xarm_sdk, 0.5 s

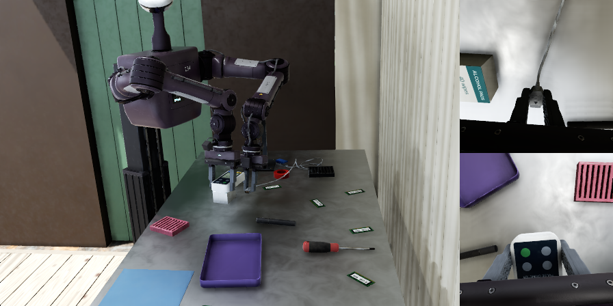R 409 -174 978, 2 -18 -98, -99 -11 -1, 65. L 411 -13 912, 2 -24 -97, 99 10 0, 19. Base. Camera 1322 -1396 1585, -55 77 -31, 83 56 -7
right.set_servo_cartesian([408.9, -174.3, 978.3, -179.7, -10.6, -83.9])
right.set_gripper_position(500)
left.set_servo_cartesian([410.6, -13.4, 911.6, -180.0, 13.8, 95.9])
left.set_gripper_position(145)
base.move(0.0, 0.0, 0.0)

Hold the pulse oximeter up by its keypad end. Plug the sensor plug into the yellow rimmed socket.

right.set_servo_cartesian([408.7, -174.1, 979.0, -179.7, -10.4, -83.9])
right.set_gripper_position(423)
left.set_servo_cartesian([409.0, -30.7, 983.6, -180.1, 13.9, 96.4])
left.set_gripper_position(74)
base.move(-0.2, 0.1, 0.0)
